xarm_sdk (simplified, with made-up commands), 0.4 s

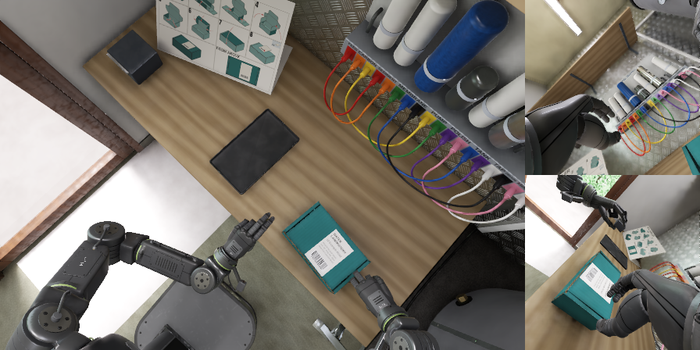R 541 -254 157, 16 0 -99, 29 96 5, 36, tips 13 15 105, 20 64 106, 5 63 105, -8 34 55, -18 33 50. L 509 33 167, 92 -7 -38, -38 3 -93, 27, tips 11 -36 103, 18 -76 105, 4 -76 105, -9 -36 47, -18 -35 43. Base. Camera 449 -6 1059, 17 14 -98, 64 -77 0
right.set_servo_cartesian([541.2, -254.3, 156.8, 177.2, 8.7, 162.7])
right.set_gripper_position(379)
right.move_thumb(13.1, 14.9, 104.9)
right.move_index(19.6, 63.7, 105.5)
right.move_middle(5.3, 63.2, 104.9)
right.move_ring(-8.2, 33.9, 55.4)
right.move_little(-17.7, 32.8, 50.0)
left.set_servo_cartesian([509.1, 33.2, 166.6, -112.1, 0.1, -94.5])
left.set_gripper_position(289)
left.move_thumb(11.4, -36.2, 103.5)
left.move_index(17.8, -76.4, 105.1)
left.move_middle(3.5, -76.1, 105.5)
left.move_ring(-8.9, -35.9, 47.4)
left.move_little(-17.6, -34.9, 42.8)
base.move(0.0, 0.0, 0.0)

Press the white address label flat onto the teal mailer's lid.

right.set_servo_cartesian([531.6, -154.2, 117.9, 176.9, 8.8, 158.8])
right.set_gripper_position(380)
right.move_thumb(13.4, 15.1, 104.7)
right.move_index(19.6, 63.8, 105.6)
right.move_middle(5.3, 63.3, 104.9)
right.move_ring(-8.2, 34.0, 55.5)
right.move_little(-17.9, 32.9, 50.5)
left.set_servo_cartesian([509.3, 33.6, 166.4, -112.1, 0.0, -94.5])
left.set_gripper_position(287)
left.move_thumb(11.9, -35.7, 103.3)
left.move_middle(3.6, -76.2, 105.5)
left.move_ring(-9.1, -36.0, 47.3)
left.move_little(-17.0, -34.9, 42.8)
base.move(-0.1, 0.1, 0.0)
